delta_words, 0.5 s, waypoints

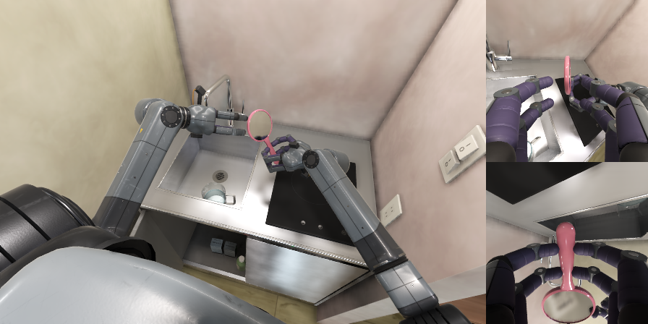R 104 667 588, -60 50 62, -69 8 -72, 20, tips 22 -20 155, 22 19 155, -22 16 155, -22 -17 155. L -25 512 570, 75 50 43, 65 -44 -62, 49, tips 22 34 176, 22 -34 176, -22 -34 176, -22 34 176. Camera 1638, 0 78 63, 100 0 0

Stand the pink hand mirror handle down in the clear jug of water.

R left 15 up 5 away 10 tipaway 4 ccw 3 tipleft 2 close 15t500507496i500488494m500488493r500513493 L right 1 away 2 tipaway 1 tipright 1 open 1t500500500i500500500m500500500r500500500
